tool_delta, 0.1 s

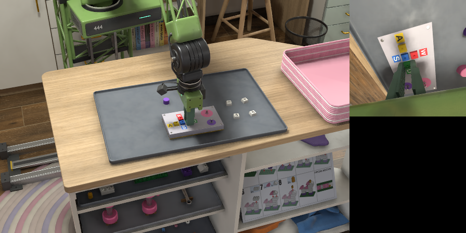R 41 979 1183, 0 100 0, -26 0 97, 14. Base. Camera 1004, 0 63 78, 100 0 0

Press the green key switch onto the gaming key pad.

R500500500500500500515 B500500500
